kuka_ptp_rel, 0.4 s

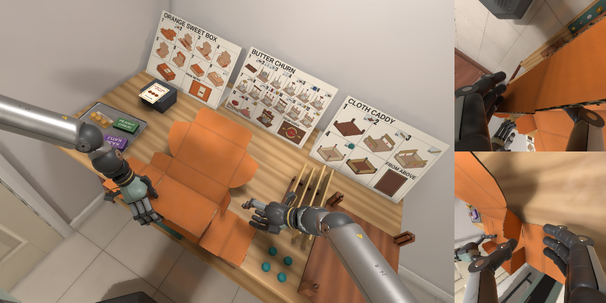R joints 87 44 -115 84 -32 28 -134, 597 -139 87, 5 65 -76, 7 -76 -65, 43, tips 0 -31 145, 23 30 147, 0 30 147, -23 30 147. L joints 77 59 -111 114 -34 -1 -2, 447 145 34, 10 -54 -84, 77 57 -28, 83, tips 0 51 144, 23 -48 147, 0 -49 147, -23 -54 146. Torso joints 766. Base. Camera 210 -106 828, 59 17 -79, 50 -85 19

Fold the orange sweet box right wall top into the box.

R: PTP_REL {A1 -5.15, A2 -7.75, A3 -1.00, A4 -14.50, A5 2.76, A6 5.37, A7 -2.91}
L: PTP_REL {A1 0.00, A2 0.06, A3 -0.01, A4 0.13, A5 0.02, A6 -0.10, A7 0.00}
L: GRIP(82.8)
L: SET_index({index_x 0.0, index_y -1.0, index_z -0.1})
